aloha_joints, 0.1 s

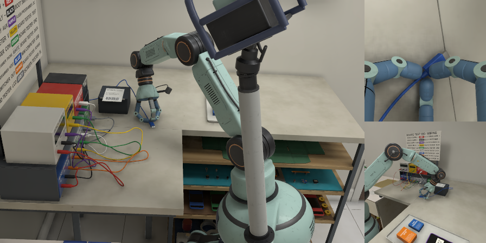R joints 31 29 83 16 89 -107, 384 -185 855, -34 41 -85, 40 88 26, 12, tips 0 -13 132, 12 7 132, -12 8 132. Torso joints 114. Base. Camera -117 1117 1683, 24 -83 -51, -95 -31 6
[0.549, 0.509, 1.450, 0.271, 1.547, -1.864, 0.08, 0.000, -0.013, 0.132, 0.012, 0.007, 0.132, -0.012, 0.008, 0.132, 0.114, 0.000, 0.000, 0.000]

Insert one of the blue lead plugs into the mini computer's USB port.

[0.549, 0.523, 1.452, 0.281, 1.547, -1.873, 0.03, 0.000, -0.009, 0.132, 0.008, 0.005, 0.132, -0.009, 0.005, 0.133, 0.114, 0.000, 0.000, 0.000]
